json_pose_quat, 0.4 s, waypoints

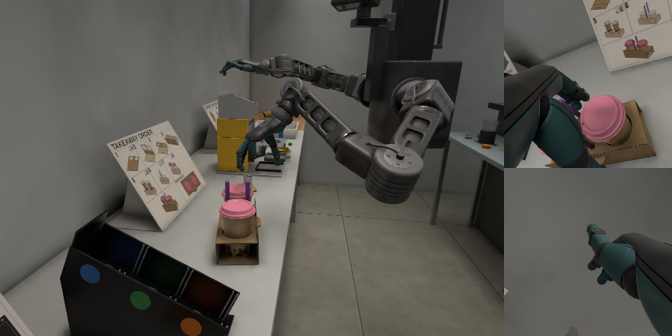R 600 -272 1176, 71 -3 -70, 70 -3 71, 0, tips 54 105 72, 21 103 125, 0 88 123, -14 103 122. L 496 239 969, 0 0 -100, -96 -30 0, 96, tips 15 12 123, 23 -103 125, 6 -99 127, -10 -40 66. Camera 515 1173 1246, 0 -96 -30, -100 0 0
{"right": {"position": [0.600, -0.272, 1.176], "rotation": [0.277, 0.665, 0.640, 0.267], "gripper": 0.000, "thumb": [0.054, 0.105, 0.072], "index": [0.021, 0.103, 0.125], "middle": [0.000, 0.088, 0.123], "ring": [-0.014, 0.103, 0.122]}, "left": {"position": [0.496, 0.239, 0.969], "rotation": [0.002, -0.805, 0.593, 0.000], "gripper": 0.096, "thumb": [0.015, 0.012, 0.123], "index": [0.023, -0.103, 0.125], "middle": [0.006, -0.099, 0.127], "ring": [-0.010, -0.040, 0.066]}}

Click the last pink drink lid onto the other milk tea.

{"right": {"position": [0.599, -0.272, 1.174], "rotation": [0.272, 0.667, 0.643, 0.261], "thumb": [0.055, 0.105, 0.073], "middle": [0.000, 0.089, 0.123], "ring": [-0.013, 0.103, 0.122]}, "left": {"position": [0.460, 0.251, 1.013], "rotation": [-0.003, -0.804, 0.594, 0.001], "index": [0.024, -0.106, 0.124], "middle": [0.007, -0.106, 0.125]}}
